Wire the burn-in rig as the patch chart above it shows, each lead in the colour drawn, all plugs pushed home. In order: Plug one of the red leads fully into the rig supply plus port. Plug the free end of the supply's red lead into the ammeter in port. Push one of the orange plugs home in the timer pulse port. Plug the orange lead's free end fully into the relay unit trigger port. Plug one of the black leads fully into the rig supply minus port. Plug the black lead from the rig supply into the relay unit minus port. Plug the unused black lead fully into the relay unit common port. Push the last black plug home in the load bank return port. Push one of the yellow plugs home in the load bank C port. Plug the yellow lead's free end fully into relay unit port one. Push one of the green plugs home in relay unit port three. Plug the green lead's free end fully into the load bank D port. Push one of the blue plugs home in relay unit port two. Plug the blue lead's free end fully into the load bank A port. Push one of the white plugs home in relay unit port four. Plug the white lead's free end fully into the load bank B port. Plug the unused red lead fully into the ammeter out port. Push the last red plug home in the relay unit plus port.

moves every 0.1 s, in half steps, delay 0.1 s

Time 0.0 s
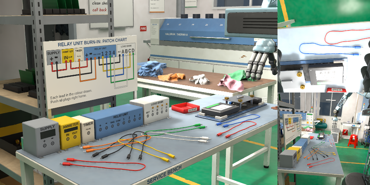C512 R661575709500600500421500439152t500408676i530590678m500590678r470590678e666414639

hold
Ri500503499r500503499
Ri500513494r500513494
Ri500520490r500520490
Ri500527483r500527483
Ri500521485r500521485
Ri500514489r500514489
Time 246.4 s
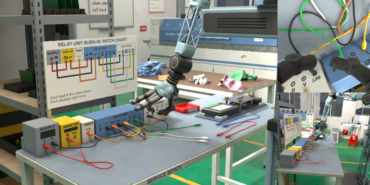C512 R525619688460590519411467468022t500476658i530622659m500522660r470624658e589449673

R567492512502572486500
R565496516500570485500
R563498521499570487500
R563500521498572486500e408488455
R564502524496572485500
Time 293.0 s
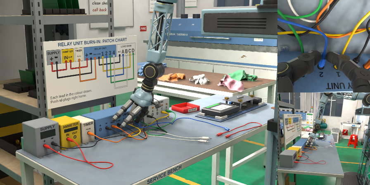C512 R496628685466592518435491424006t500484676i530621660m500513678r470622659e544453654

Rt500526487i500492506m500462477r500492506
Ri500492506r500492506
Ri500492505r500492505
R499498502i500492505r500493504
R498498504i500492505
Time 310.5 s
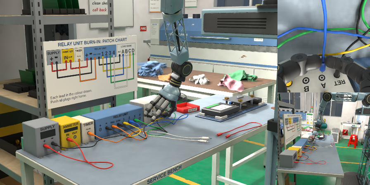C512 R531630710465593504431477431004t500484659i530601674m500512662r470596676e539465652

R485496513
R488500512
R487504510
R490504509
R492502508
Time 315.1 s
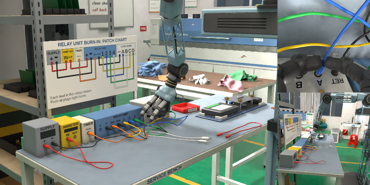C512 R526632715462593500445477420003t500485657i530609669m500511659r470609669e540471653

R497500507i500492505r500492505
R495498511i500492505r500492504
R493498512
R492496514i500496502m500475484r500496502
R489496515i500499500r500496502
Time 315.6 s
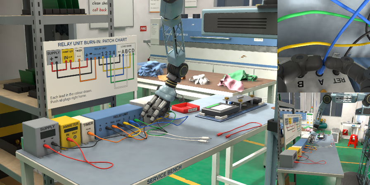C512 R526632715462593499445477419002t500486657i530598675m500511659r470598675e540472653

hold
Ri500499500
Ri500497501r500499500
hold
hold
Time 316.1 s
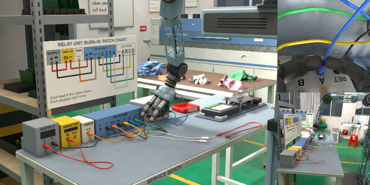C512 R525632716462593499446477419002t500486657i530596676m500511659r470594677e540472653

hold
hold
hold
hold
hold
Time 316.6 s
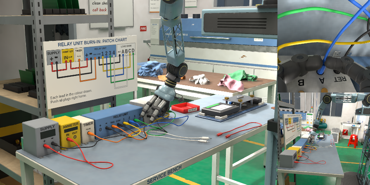C512 R525632716462593499446477419002t500486657i530595676m500511659r470594676e540472653

hold
hold
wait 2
R497498507i500501500m500475484r500501499
R498498505t500508495i500510495m500485491r500511495
R498498504t500497499i500517491m500500498r500517491
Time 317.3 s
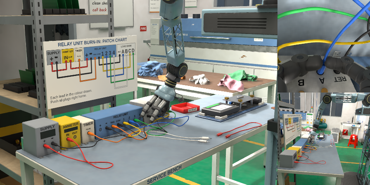C512 R525632716462593500446477419002t500486657i530596676m500511659r470595676e540472653

R499498502t500491501i500521487m500509501r500521487
R500498500t500490501i500518488m500510501r500519487
R503496499t500492501i500513489m500510501r500514490
R508490497t500495501i500508493m500505500r500508493
R514482493500504500500t500496501m500501500
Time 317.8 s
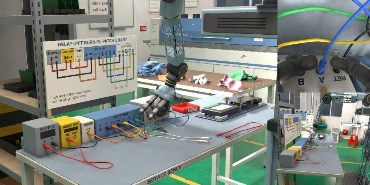C512 R525631716462593500445478419022t500477657i530621660m500522660r470623659e540472653

R529466480500520500500t500498500m500499500r500503497
R541454466500538500500t500501500
R548454451500556500500
R548466440498566499500
R544478439498570499500
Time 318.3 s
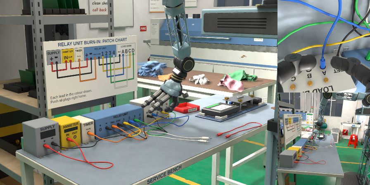C512 R534622709464592511424477439023t500476658i530624657m500522660r470622659e541458653

R542484440499570497500
R537488442499570497500
R531490444501570498500
R528494447501570498500e441492446
R530496447499570497500e442496444
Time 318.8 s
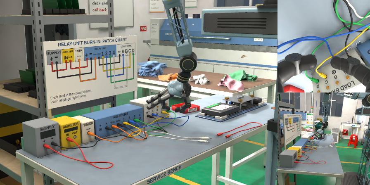C512 R544619695477593530403477495022t500476658i530624657m500522660r470622659e534447645

R526496450499572497500e444496443
R526496450502572496500e450496445
R523498449502570496500e453496447
R523498447499570497500e460498452
R523500449499570497500e462498453
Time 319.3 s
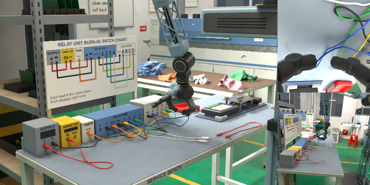C512 R551618682500593537418479553022t500476658i530624657m500522660r470622659e522445633

R523498449499572497500e464498453
R522502446499572497500e469502460
R522502446499572497500
R525504443499570497500
R526504441499570497500
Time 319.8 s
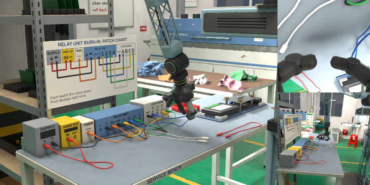C512 R558618668522593529466480592022t500476658i530624657m500522660r470622659e515445623

R528508436498570499500
R530514432498570499500
R535528430498566499500
R532538431498558499500
R525538448498538499500
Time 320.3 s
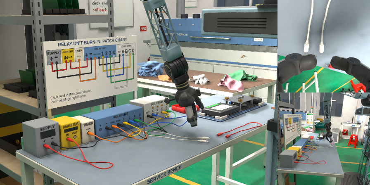C512 R567622650534593511524480595022t500476658i530624657m500522660r470622659e512447621

R516528470
R507514490
R502506496
hold
hold
hold
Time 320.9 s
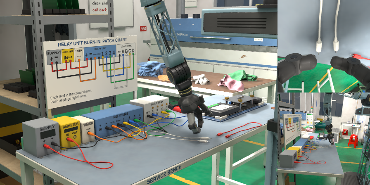C512 R569627644535593506534481592022t500476658i530624657m500522660r470622659e513453623

R502514501
R502530501500502500500t500501500m500498500r500502498
R504546502500504500500
R503550503t500504498i500496503m500493497r500500499
R501544503t500502500i500501500m500498500r500503497
R500534500t500503498i500499501m500495498r500503498
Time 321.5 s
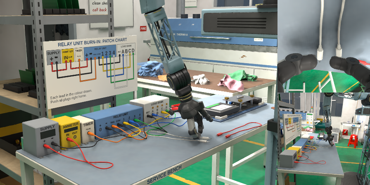C512 R570635645536593505536481591018t500477658i530623658m500519659r470621661e513461625

R500524500t500500501i500502498m500502502r500505495
R501516498t500501500i500501500m500498500
R500508500t500500501m500502501
hold
Rt500502501m500498501
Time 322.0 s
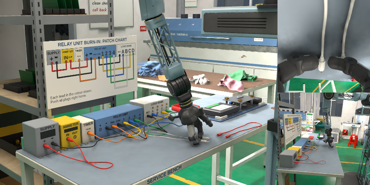C512 R570640645536593505536481591014t500480657i530625657m500517659r470624657e513466625

Rt500504501m500496500
Rm500495500
Rt500504501m500495500
Rt500503501m500495500
Rt500498501m500500501
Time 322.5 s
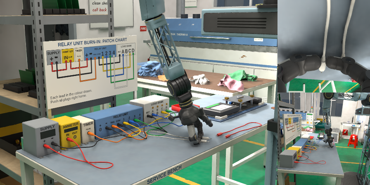C512 R570641645535593505536481591006t500484657i530625657m500513660r470624657e513466626

Rt500502498i500497502m500493496r500498502
Rt500506496i500493506m500488492r500495504
Rt500505497i500493506m500490494r500494505
R500500500t500507497i500492506m500488494r500493506
R500494500i500492506m500487493r500493505
R500488500t500508496i500492506r500492506
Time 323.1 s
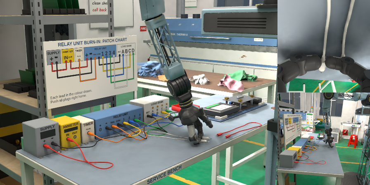C512 R570640645535593505536481591005t500484657i530617663m500512660r470618662e513466626

R500478500505500498500i500492505m500486492r500492505
R500468500511500496500t500506497i500492505m500491495r500492505
R498462499513500495500i500492505r500492505
R500464500513500495500t500508496i500492505m500489494r500492504
R501472498509500495500t500509495m500487492r500492504
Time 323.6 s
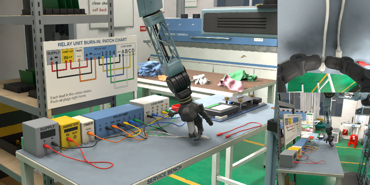C512 R570634645537592511536475590005t500484658i530605672m500512660r470607670e509462620

R500482500t500508495m500488493r500493504
R500492500503500499500t500506497m500491496r500495503
R502498501r500495503
Rm500491495
hold
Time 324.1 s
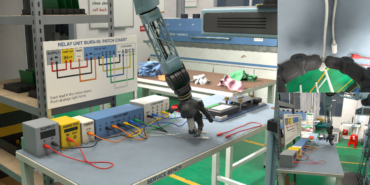C512 R570630645539591515535470589004t500484658i530599675m500512661r470597675e506460614

hold
R503482499
R503462499500494500500
R498430505500472500500
R492412514498448499500
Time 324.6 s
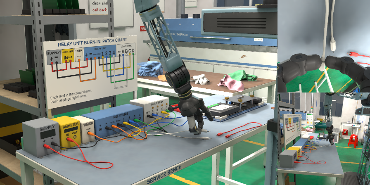C512 R570627645539591515534470589004t500484658i530599675m500512661r470595676e506457613

R475418528498432499500t500506496m500490494
R458442541500428500500t500507495m500488493
R448466549499428502500t500509495m500487492
R445482550497430501500t500510494m500485491
R448492549497430501500t500511493m500483489
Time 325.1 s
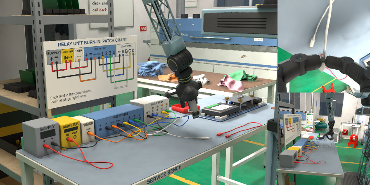C512 R562610653525591532483471594004t500484658i530599675m500512661r470594676e508440610

R449498547497428501500t500512492m500481488
R450502544497428501500e514502523
R452504544497428501500
R453506543497428501500
R452508544497430501500
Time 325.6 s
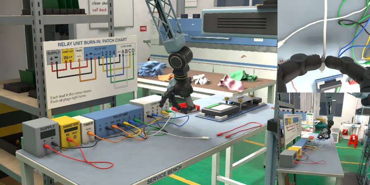C512 R549610664503592538430474567004t500484658i530599675m500512661r470594676e511439615

R452510544497430501500
R452510544497428501500
R455512543497428501500e528512545
R452514544498428499500e530514546
R449516545498430499500e532516547
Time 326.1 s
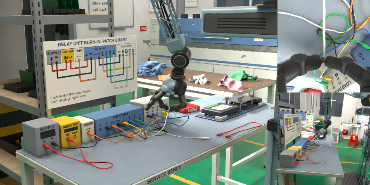C512 R536612675481593531404476513004t500484658i530599675m500512661r470594676e517440625

R448516549498430499500
R447522551498430499500
R444530554498430499500
R444544552500432500500e524558541
R448552549499440502500e511574529
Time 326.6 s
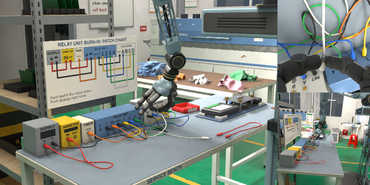C512 R522617686469594513414478454004t500484658i530599675m500512661r470594676e526446637

R462554531499458502500e505574519
R480546522499478502500
R492534508
R496518505
R497508501t500511493m500483490
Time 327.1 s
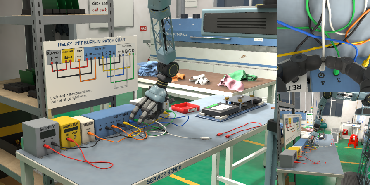C512 R514629694466594502433477429004t500484658i530599675m500512661r470594676e527461642

Rt500508495i500499500m500488493r500499500
Rt500506496m500492495
Rt500506497i500499500m500490495
Ri500498501
Ri500497501r500501500
hold
R497498503
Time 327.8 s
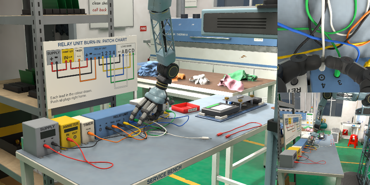C512 R514630694466594502433477430004t500484658i530595676m500512661r470594676e527462642

R490496507
R487496510
R488496512
R489500510
R489504510
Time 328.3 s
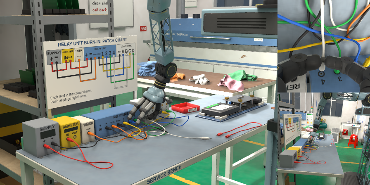C512 R511629696466594502433477430004t500484658i530594676m500512661r470594676e527462642

R490504509
R492502508
R492498508
R492496509t500508496m500488493
R490496509t500509495m500486492
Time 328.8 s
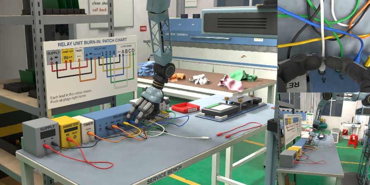C512 R509630698466594502433477430004t500484658i530594676m500512661r470594676e527464641

R493496506t500510495m500484491
Rt500511493m500483489
Rt500512493m500481488
Rt500513492m500480487
Rt500510494m500485491
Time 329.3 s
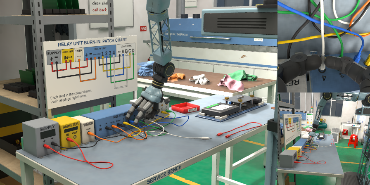C512 R509630699466594502433477429004t500484659i530594676m500511661r470594676e527464641

R497498501t500503498m500495497
R498496499t500499500m500501500
hold
R498496499t500499500m500502500
R498496499t500498500
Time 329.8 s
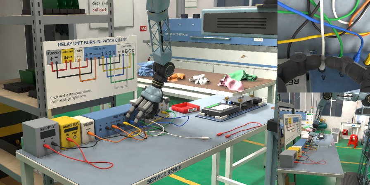C512 R509629699466594502433477429005t500483659i530594676m500512661r470594677e527464641

Rt500496500m500504500
R500494500t500494500i500510495m500507500r500509496
R500488500t500496499i500517491m500505499r500523487
R501476498t500499499i500520488r500522486
R505466493500500500500i500516489r500522484
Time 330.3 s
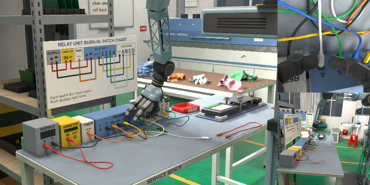C512 R509627698466594502433477429017t500478658i530607670m500518660r470609669e527462641

R519452482503500499500i500513490r500513490
R533444469505500498500i500509493r500507494
R541442457513498499500i500506495
R545448452521496498500
R544456454523494497500
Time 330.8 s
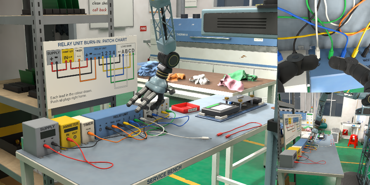C512 R515615692466594508434482427016t500479658i530623658m500519660r470624657e526448638

R535464465518496499500i500501499
R525476478512498499500
R512488492
R503498497
hold
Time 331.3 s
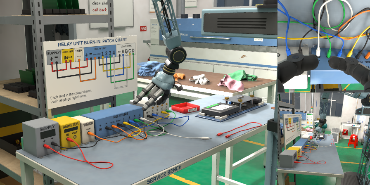C512 R522608686466592518435491424016t500479658i530624657m500519660r470625657e521440629

hold
hold
Rt500495506m500506505
Rt500476518m500525517
Rt500453521m500551520
Rt500439512m500559512
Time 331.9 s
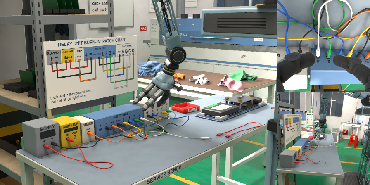C512 R522608685466592518435491424045t500466670i530624657m500534673r470625657e521440629

Rm500541502
Rt500473497m500524496
Rt500486496
Rt500493498
Rt500497499m500499500
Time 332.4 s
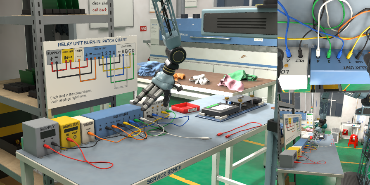C512 R522608685466592518435491424152t500410677i530624657m500589678r470625657e521440629

R496490505t500503499m500495500
R488480512t500507500m500492500
R465498535t500509500m500490500
R443532556t500510500m500490500e505536519
R439554559t500510500m500490500
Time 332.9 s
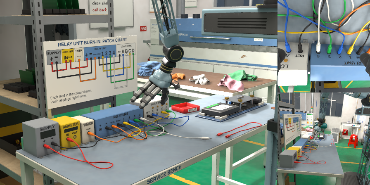C512 R517607690466592518435491424139t500417676i530624657m500579678r470625657e522439630

R455554542t500508500m500490500
R477536523t500506499m500489499
R491520511t500506499m500489500
R494508504t500507499m500489500
Rt500508499m500489500
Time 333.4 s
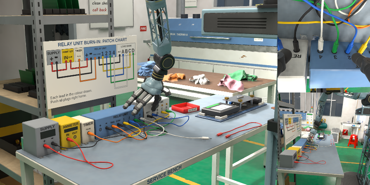C512 R509617698467593518435491424111t500428676i530624657m500563678r470625657e522450635

Rt500508500m500489500
Rt500509500m500489500
Rt500509500m500489500
Rt500510500m500488500
R500500500t500510500m500488500
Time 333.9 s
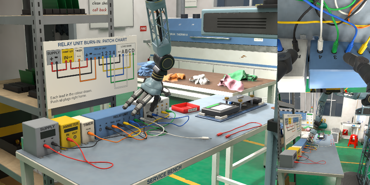C512 R509617698466592518435491424082t500440676i530624657m500546678r470625657e522451634

Rt500509500m500488500
Rt500509500m500488500
Rt500510500m500488500
Rt500511500m500489500
Rt500512500m500489500
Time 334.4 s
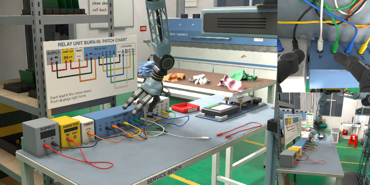C512 R509617698466592518435491424051t500453676i530624657m500528678r470625657e522451634

Rt500512500m500495500
Rt500512500m500495500
Rt500512500
Rt500512500
hold
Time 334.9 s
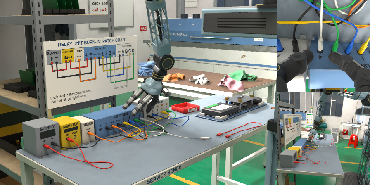C512 R509617698466592518435491424025t500470676i530624657m500519678r470625657e522451634

Rt500503499i500499502m500493498r500498502
Rt500501500i500501500m500499500r500500501
Rt500503500m500501500
Rt500504499i500499500m500496499r500499501
Rt500501500i500500499m500502500r500500499
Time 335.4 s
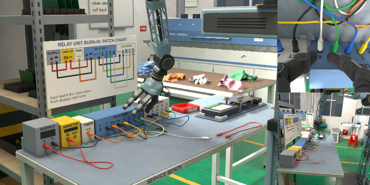C512 R509617698466592518435491424016t500477676i530625657m500516678r470624658e522451634

Rt500502500i500501500r500501499
Rr500503498
Rr500503497
hold
hold
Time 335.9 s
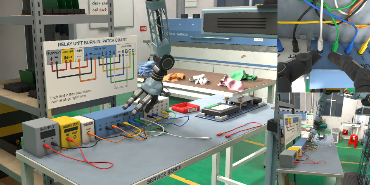C512 R509617698466592518435491424015t500479676i530625657m500518678r470624657e522451634

R503506499
R503514497
R506524496
R508532497
R507534499
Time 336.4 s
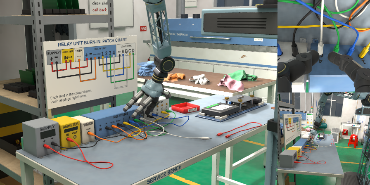C512 R510621697467593518435491424015t500480676i530625657m500518678r470625657e522453635

R504532500
R500528500
R499522502
R499512502
R499506502
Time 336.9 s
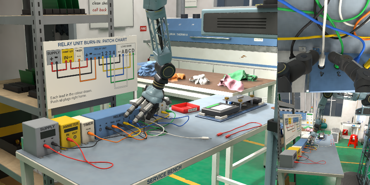C512 R510628698466592518435491424015t500480676i530625657m500518678r470625657e522460636

hold
hold
hold
Rt500503500m500497500
Rt500504500m500496500
Rt500504500
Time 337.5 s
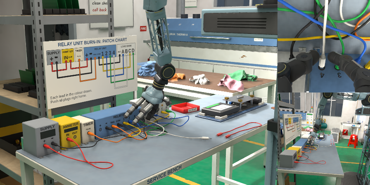C512 R510628698466592518435491424013t500481676i530625657m500517678r470625657e522461636

Rt500504500m500496500
Rt500504499i500499501m500494498r500499501
Rt500512495i500495505m500480491r500494505
Rt500520490i500493506m500469483r500493506
Rt500523488i500493506m500466480r500492506
